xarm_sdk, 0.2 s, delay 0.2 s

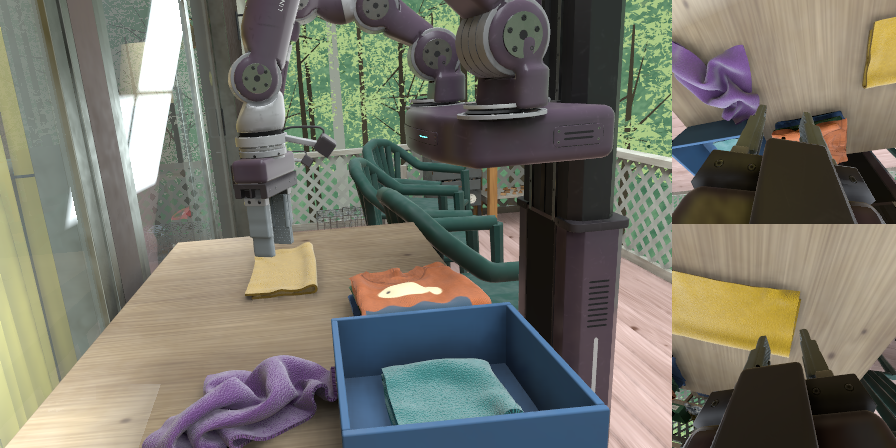R 436 -200 80, -2 15 -99, 32 -94 -15, 44. L 416 252 166, -1 0 -100, -42 -91 0, 49. Base. Camera 368 963 373, -6 -96 -26, -99 8 -8
right.set_servo_cartesian([435.5, -199.8, 80.1, -171.4, -1.7, 18.4])
right.set_gripper_position(399)
left.set_servo_cartesian([416.2, 251.9, 166.3, 179.7, 0.4, -24.7])
left.set_gripper_position(443)
base.move(0.0, 0.0, 0.0)

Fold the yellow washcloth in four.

right.set_servo_cartesian([421.9, -197.0, 72.6, -169.4, -0.4, 5.0])
left.set_servo_cartesian([401.1, 290.9, 173.9, 179.9, 0.5, -14.0])
left.set_gripper_position(470)
base.move(0.0, -0.2, 0.0)
